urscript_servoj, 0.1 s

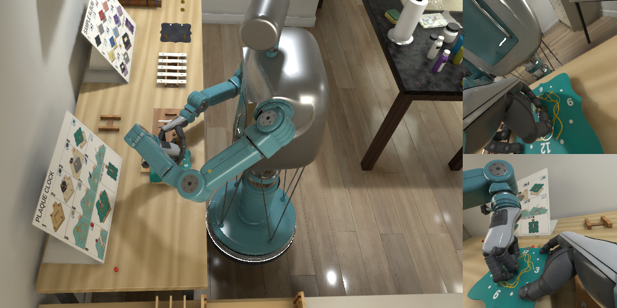R joints 7 13 -40 114 17 -41 60, 394 65 36, 0 83 -55, 100 1 0, 51, tips 18 -1 124, 17 94 126, 5 35 76. L joints 61 26 -68 84 94 -101 -103, 391 125 25, -1 0 -100, 93 37 0, 6, tips 20 -32 107, 18 -61 108, 7 -45 63. Torso joints 307. Base. Camera 313 1066 1333, -9 -60 -79, -100 4 8
servoj([0.1161, 0.2276, -0.6903, 1.9856, 0.2983, -0.7186, 1.0540]) # right
rq_move(120) # right
set_thumb([0.018, -0.001, 0.124]) # right
set_index([0.017, 0.094, 0.126]) # right
set_middle([0.005, 0.035, 0.076]) # right
servoj([1.0725, 0.4591, -1.1790, 1.4668, 1.6439, -1.7662, -1.8011]) # left
rq_move(238) # left
set_thumb([0.020, -0.032, 0.107]) # left
set_index([0.018, -0.061, 0.108]) # left
set_middle([0.007, -0.045, 0.063]) # left
set_torso([0.307])
set_base([0.000, 0.000, 0.0000])

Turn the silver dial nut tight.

servoj([0.1176, 0.2271, -0.6914, 1.9808, 0.2982, -0.7260, 1.0537]) # right
rq_move(121) # right
set_thumb([0.015, -0.001, 0.124]) # right
set_index([0.015, 0.093, 0.126]) # right
servoj([1.1225, 0.4327, -1.2544, 1.4409, 1.6605, -1.7962, -1.9070]) # left
rq_move(255) # left
set_thumb([0.019, -0.048, 0.097]) # left
set_index([0.022, -0.045, 0.097]) # left
